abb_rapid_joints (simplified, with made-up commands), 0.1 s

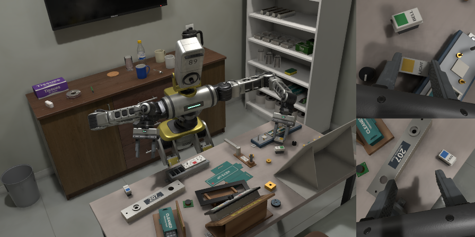R joints 152 79 -120 132 83 -102 -100, 371 -368 173, 49 -33 -81, -57 -82 -1, 61. L joints 86 91 -82 111 -66 66 -41, 407 345 42, 32 -48 -82, -83 -55 0, 44. Torso joints 237. Base. Camera 1563 -636 1084, -80 30 -52, 39 91 -9
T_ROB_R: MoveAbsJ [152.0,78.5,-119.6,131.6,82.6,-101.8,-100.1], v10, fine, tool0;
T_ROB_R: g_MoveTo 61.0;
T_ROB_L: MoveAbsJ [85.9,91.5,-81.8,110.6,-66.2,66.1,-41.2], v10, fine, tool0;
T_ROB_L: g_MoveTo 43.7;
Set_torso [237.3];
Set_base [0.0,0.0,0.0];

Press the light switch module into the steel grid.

T_ROB_R: MoveAbsJ [152.1,79.6,-119.5,131.4,82.0,-101.9,-101.9], v50, fine, tool0;
T_ROB_L: MoveAbsJ [87.7,90.8,-79.0,110.2,-65.3,70.2,-39.5], v150, fine, tool0;
T_ROB_L: g_MoveTo 33.7;
Set_base [-0.1,0.0,0.0];
